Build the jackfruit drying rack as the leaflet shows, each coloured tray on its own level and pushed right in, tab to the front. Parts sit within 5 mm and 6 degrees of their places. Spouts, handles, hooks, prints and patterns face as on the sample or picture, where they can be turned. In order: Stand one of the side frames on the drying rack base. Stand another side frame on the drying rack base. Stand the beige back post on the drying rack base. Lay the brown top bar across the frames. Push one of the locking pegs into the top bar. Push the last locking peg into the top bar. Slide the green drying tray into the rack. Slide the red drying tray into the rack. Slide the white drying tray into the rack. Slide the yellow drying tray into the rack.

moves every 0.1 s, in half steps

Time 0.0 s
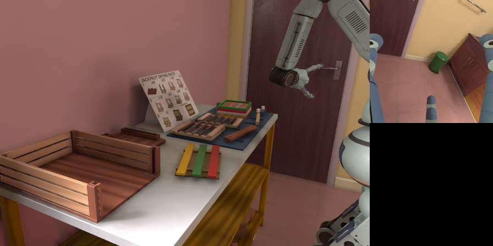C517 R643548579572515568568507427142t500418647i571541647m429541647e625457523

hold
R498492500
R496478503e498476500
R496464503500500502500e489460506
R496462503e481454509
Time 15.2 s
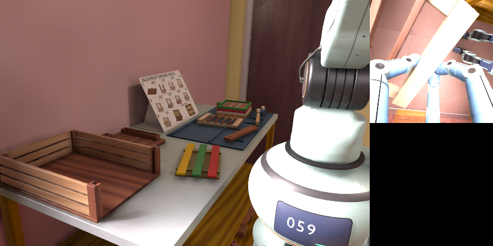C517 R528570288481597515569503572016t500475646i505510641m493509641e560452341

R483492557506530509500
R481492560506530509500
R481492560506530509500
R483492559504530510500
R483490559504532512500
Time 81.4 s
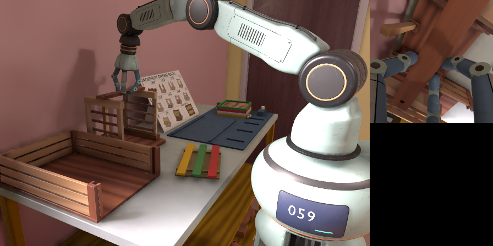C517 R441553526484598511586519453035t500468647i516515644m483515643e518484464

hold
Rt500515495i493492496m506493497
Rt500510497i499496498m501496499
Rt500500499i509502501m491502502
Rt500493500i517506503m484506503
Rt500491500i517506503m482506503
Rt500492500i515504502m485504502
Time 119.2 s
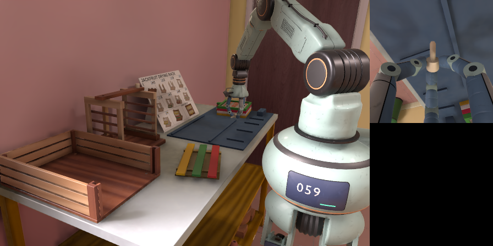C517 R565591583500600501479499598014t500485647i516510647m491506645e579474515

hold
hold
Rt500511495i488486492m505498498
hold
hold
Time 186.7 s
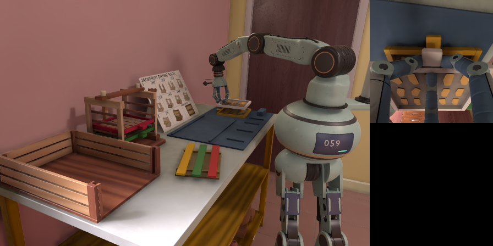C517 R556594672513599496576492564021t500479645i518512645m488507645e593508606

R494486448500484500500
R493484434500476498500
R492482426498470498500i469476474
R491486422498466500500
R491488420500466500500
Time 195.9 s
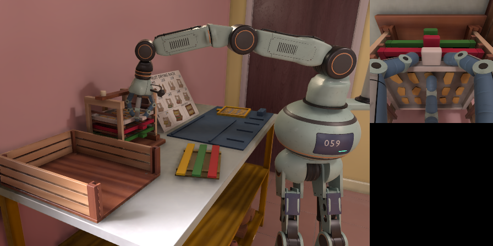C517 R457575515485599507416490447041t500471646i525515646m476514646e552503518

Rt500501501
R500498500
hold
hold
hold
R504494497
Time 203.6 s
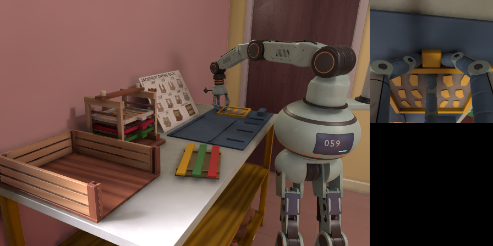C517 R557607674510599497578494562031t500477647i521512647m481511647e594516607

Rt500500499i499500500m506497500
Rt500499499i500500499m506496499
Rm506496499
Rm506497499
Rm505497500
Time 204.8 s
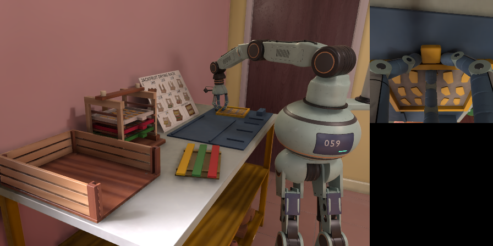C517 R557607674511599497578494562024t500475646i521511646m490505647e594516607

Rt500530483i465481475m534481469
R500502500t500528484
R500496500
R500488500t500527485m533481471
R500480500
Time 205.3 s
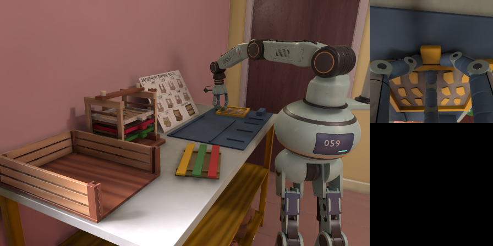C517 R557606674510599497578494562021t500478645i520510645m491505646e594515607

R500474500t500524487i469484479m530482474
R500470500t500519492i475488486m524486482
R500470500t500521489i472486483m527484478
R500476500t500524488i469485480m530483475
R500484500t500527485i466483476m533481471
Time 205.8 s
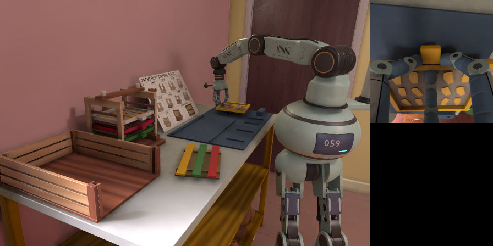C517 R557599674510599497578494562021t500478645i520510645m491505646e594510606

hold
R500498500
hold
hold
B504498500
B515493500
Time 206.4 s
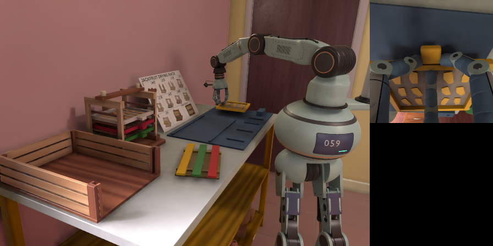C517 R557598674510599496578494562021t500478645i520510645m491505646e594509606

R499498496 B527487500
B533484500
B529486500
B516493500
hold
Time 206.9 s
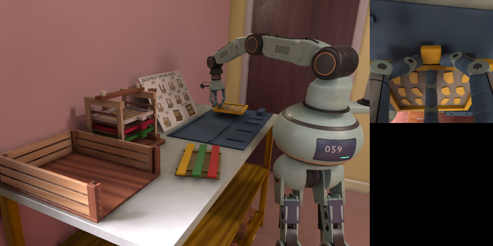C517 R550597659510599497578494562021t500478645i520510645m491505646e588509592

hold
hold
hold
Ri465484476m532481471
hold
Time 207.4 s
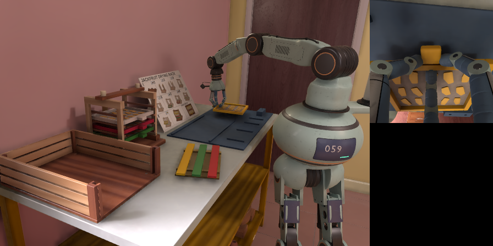C517 R551598660510599497578494562021t500478645i520510645m491505646e589509592

hold
R498490488500496500500
R494480473500490500500
R491472455500484500500
R491470443500478500500
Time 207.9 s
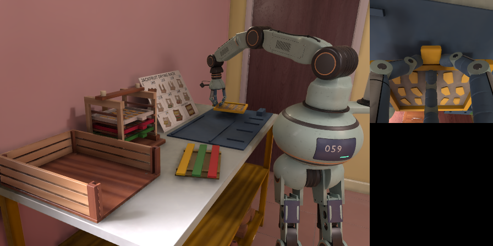C517 R550595655510599498574494567021t500478645i520510645m491505646e587499589

R491470435500470500500
R491474431500464500500
R490478427498464498500
R490480429498464498500
R488482429500464500500
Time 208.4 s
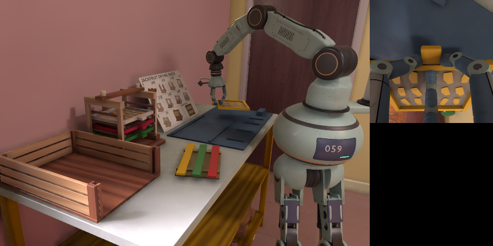C517 R547588636510599501549494587021t500478645i520510645m491505646e585479578

R488482427500464500500
R490482427498464500500
R490484425498464500500
R488484427500464498500
R488484429500464498500
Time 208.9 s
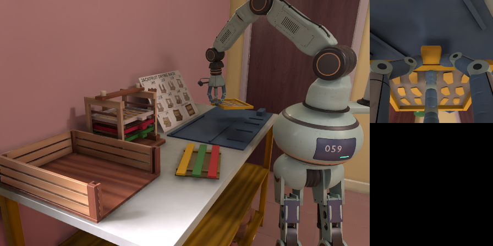C517 R544584616509599505516494598021t500478645i520510645m491505646e583465565

R488486429498464500500
R488486429498464500500
R486486429500464500500
R486486429500466500500
R488488429500466500500
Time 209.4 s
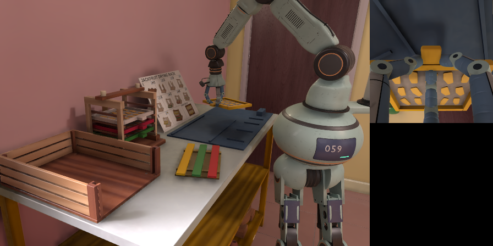C517 R540580597506599508482493598021t500478645i520510645m491505646e583456552

R489488431500464500500
R487486431500464500500
R486486429500464500500
R486488429500464498500
R484488430498464498500
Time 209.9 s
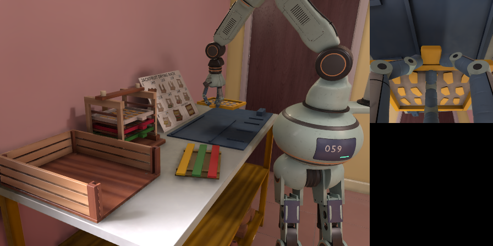C517 R536577577503599510450493586021t500478645i519510645m491505646e583450539

R484488430498466500500
R484488428500464502500
R486488427500464500500
R484488426500462500500
R482488428500464500500i465485476
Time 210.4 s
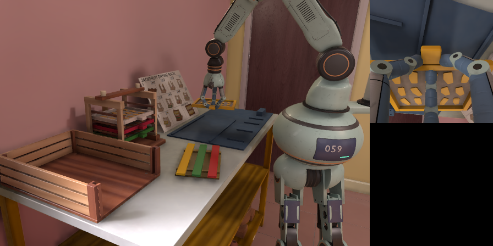C517 R532574557499599511424492564021t500478645i519510645m491505646e585446528

R484488428500464500500
R484490428500462500500
R482490428500462500500
R481490430500464500500
R481488430500464500500
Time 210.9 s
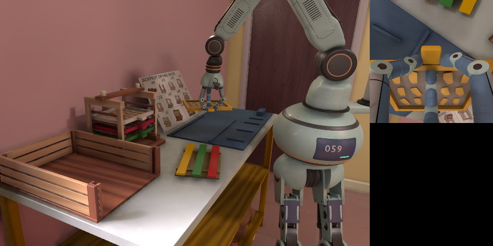C517 R527571538496599511406492534021t500478645i519510645m490505646e586444517

R481488430500464500500
R481490430500464500500
R479490433500464500500
R477490433500464500500
R475490433500466502500
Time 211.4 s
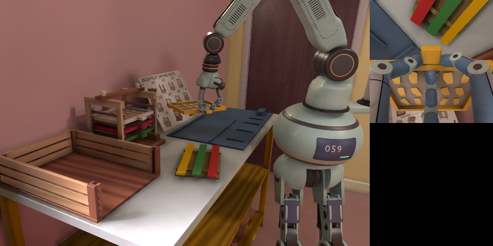C517 R521568518492599510400492500021t500478645i519510645m490505646e587444508

R475490435500466502500
R471490434500464500500
R469490436500464500500
R466490439500464500500
R462490443500466500500
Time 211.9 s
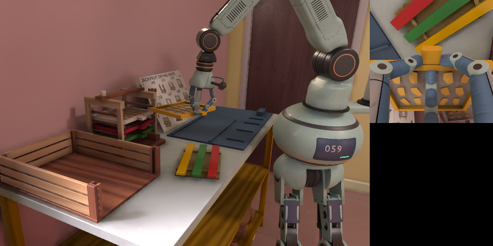C517 R513565501490599507406492467021t500478645i519510645m490505646e585446501

R455492451500470502500
R453494463500474502500
R456494477500482500500
R463496486500488500500
R481498493
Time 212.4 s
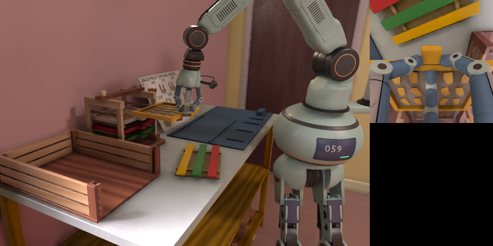C517 R502564492488599505415493448021t500478645i519510645m490505646e579451498

R494498499
hold
R500500502500500502500
hold
hold
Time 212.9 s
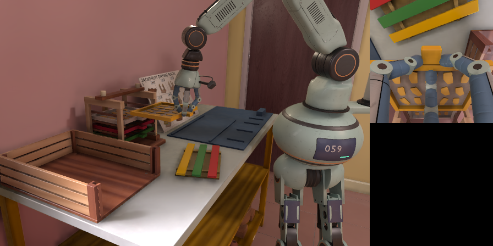C517 R501564492488599505415492448021t500478645i519510645m490505646e579451498

R496500501
R490500504
R483502507502500502500
R475502508
R466502514
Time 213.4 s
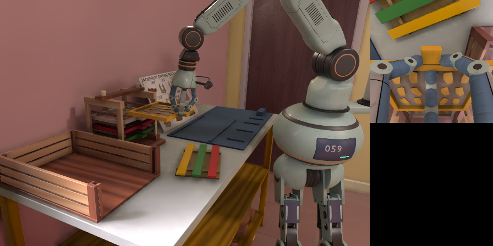C517 R497564493487599506415492448021t500478645i519510645m490505646e576453498

R457500523500498502500
R444502531
R433500537
R428502540
R424502541
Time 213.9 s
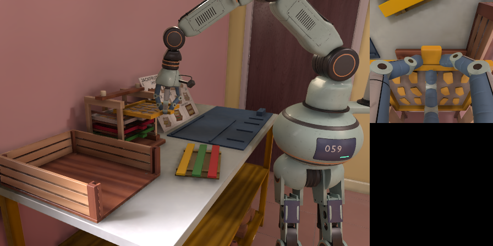C517 R482564501487599506416492447021t500478645i519510645m490505646e567462503

R424502541
R426500541
R439500536
R457500525
R478500514
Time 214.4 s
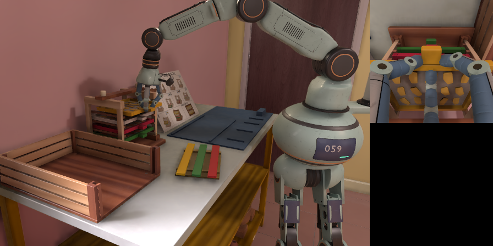C517 R464565511487599506416492447021t500478645i519510645m490505646e556477508

hold
hold
hold
R494500501
R488500504
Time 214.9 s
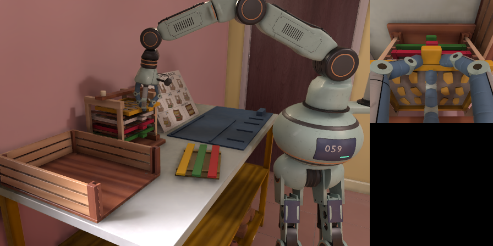C517 R463565512486599506416492447021t500478645i519510645m490505646e555478509

R483500507
R479500509
R479502509
R481504509
R485502508
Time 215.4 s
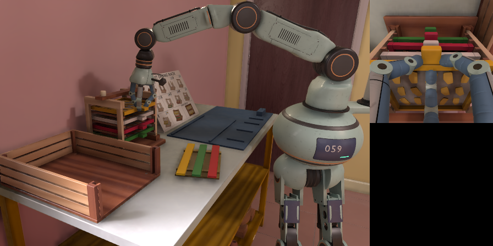C517 R458565514487599506416492447021t500478645i519510645m490505646e551486511

R491500506
hold
R498500500
hold
R500500500t500526486i464486475
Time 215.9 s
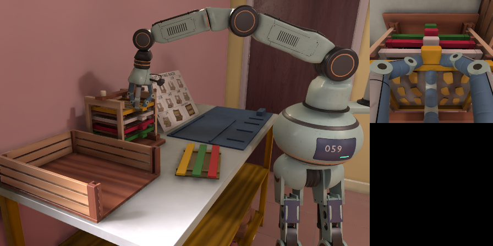C517 R457566515487599506416492447021t500478645i519510645m490505646e551488511

R500500500t500520490i472487483m526485480
Rt500507498i490496496m510494495
Rt500499500i501500500m499500500
R500498500t500497500i503501500m498501500
Rt500495499i504502500m496502499
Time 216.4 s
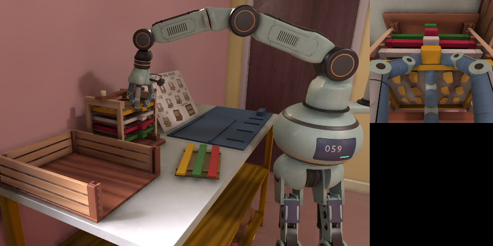C517 R457565515486599506416492447026t500475646i522511646m488506647e551487511

Rt500493500i506504500m486509499
Rt500493501i505504501m485509500
Rt500498501i501501501m490506500
Rt500502501
hold
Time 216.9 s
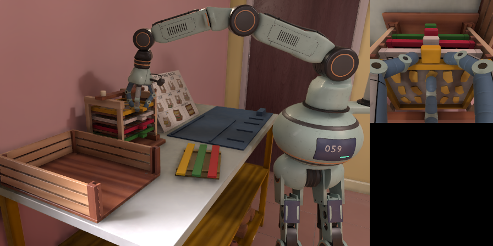C517 R457565515486599506416492447042t500470647i525514647m475514646e551487511

Ri499500500
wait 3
R502494498
R506488497
R511486494
R518486489
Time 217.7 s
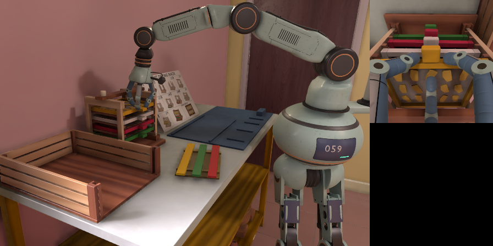C517 R458563514486599506416492447041t500472647i525514647m475514646e552485511

R526482484
R535480480t500494500i505503500m495503500
R545476476t500493500i506503500
R550472472
R556468469t500498500
